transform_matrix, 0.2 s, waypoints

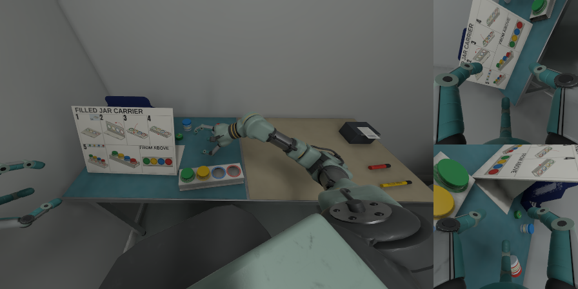R 533 -162 136, 53 63 -56, 84 -35 41, 80, tips 0 -47 147, 44 25 147, -40 24 147. L 418 286 267, 62 -53 -57, -78 -48 -41, 90, tips 0 53 147, 46 -27 146, -46 -27 147. Base. Head -24 46. Camera 97 -32 583, 63 -28 -72, -41 -91 0
right matrix: -0.063 0.843 0.533 0.533 0.692 -0.348 0.632 -0.162 0.719 0.409 -0.562 0.136; gripper: 0.080; thumb: 0.000 -0.047 0.147; index: 0.044 0.025 0.147; middle: -0.040 0.024 0.147
left matrix: 0.056 -0.779 0.624 0.418 -0.703 -0.475 -0.530 0.286 0.709 -0.409 -0.574 0.267; gripper: 0.090; thumb: 0.000 0.053 0.147; index: 0.046 -0.027 0.146; middle: -0.046 -0.027 0.147
base: 0.000 0.000 0.000
head: -0.420 0.801

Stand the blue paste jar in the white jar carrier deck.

right matrix: -0.064 0.843 0.534 0.534 0.693 -0.348 0.632 -0.163 0.718 0.410 -0.562 0.136; gripper: 0.099; thumb: 0.000 -0.061 0.147; index: 0.052 0.030 0.147; middle: -0.052 0.030 0.147
left matrix: 0.056 -0.779 0.624 0.419 -0.702 -0.475 -0.530 0.286 0.710 -0.408 -0.574 0.266; middle: -0.045 -0.027 0.147
